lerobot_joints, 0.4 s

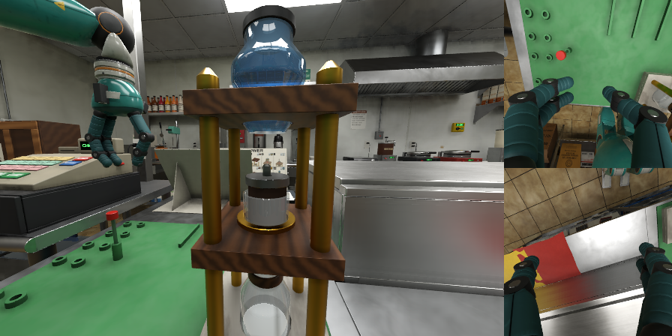R joints 104 89 -63 106 116 -108 -43, 377 -321 360, 0 0 -100, 0 100 0, 126, tips 0 -75 146, 12 74 147, -12 74 147. L joints 104 97 -87 104 -72 90 -43, 404 414 252, 0 0 -100, 33 -94 0, 38, tips 0 28 146, 12 -26 146, -12 -27 146. Torso joints 482. Base. Head 24 7. Camera 193 37 278, 91 40 -13, 40 -92 0
{"right_j1.pos": 103.9, "right_j2.pos": 88.6, "right_j3.pos": -63.4, "right_j4.pos": 106.4, "right_j5.pos": 115.9, "right_j6.pos": -108.3, "right_j7.pos": -43.2, "right_grip.pos": 100, "right_thumb_x.pos": 0.0, "right_thumb_y.pos": -74.9, "right_thumb_z.pos": 145.6, "right_index_x.pos": 11.5, "right_index_y.pos": 73.6, "right_index_z.pos": 146.7, "right_middle_x.pos": -11.5, "right_middle_y.pos": 73.7, "right_middle_z.pos": 146.7, "left_j1.pos": 103.6, "left_j2.pos": 97.4, "left_j3.pos": -87.3, "left_j4.pos": 104.1, "left_j5.pos": -71.7, "left_j6.pos": 89.8, "left_j7.pos": -43.3, "left_grip.pos": 30, "left_thumb_x.pos": 0.0, "left_thumb_y.pos": 28.0, "left_thumb_z.pos": 145.5, "left_index_x.pos": 11.5, "left_index_y.pos": -26.5, "left_index_z.pos": 146.2, "left_middle_x.pos": -11.5, "left_middle_y.pos": -26.8, "left_middle_z.pos": 146.5, "t1.pos": 481.7, "forward.pos": 0.0, "left.pos": 0.0, "turn_left.pos": 0.0, "pan.pos": 23.5, "tilt.pos": 7.4}

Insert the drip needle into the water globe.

{"right_j1.pos": 104.0, "right_j2.pos": 88.6, "right_j3.pos": -63.4, "right_j4.pos": 106.4, "right_j5.pos": 115.9, "right_j6.pos": -108.3, "right_j7.pos": -43.2, "right_grip.pos": 100, "right_thumb_x.pos": 0.0, "right_thumb_y.pos": -74.9, "right_thumb_z.pos": 145.6, "right_index_x.pos": 11.5, "right_index_y.pos": 73.6, "right_index_z.pos": 146.8, "right_middle_x.pos": -11.5, "right_middle_y.pos": 73.6, "right_middle_z.pos": 146.8, "left_j1.pos": 93.6, "left_j2.pos": 99.1, "left_j3.pos": -90.6, "left_j4.pos": 99.8, "left_j5.pos": -75.2, "left_j6.pos": 79.2, "left_j7.pos": -54.7, "left_grip.pos": 30, "left_thumb_x.pos": 0.0, "left_thumb_y.pos": 28.3, "left_thumb_z.pos": 145.6, "left_index_x.pos": 11.5, "left_index_y.pos": -26.8, "left_index_z.pos": 146.2, "left_middle_x.pos": -11.5, "left_middle_y.pos": -27.2, "left_middle_z.pos": 146.5, "t1.pos": 481.7, "forward.pos": 0.0, "left.pos": 0.0, "turn_left.pos": 0.0, "pan.pos": 23.5, "tilt.pos": 7.4}
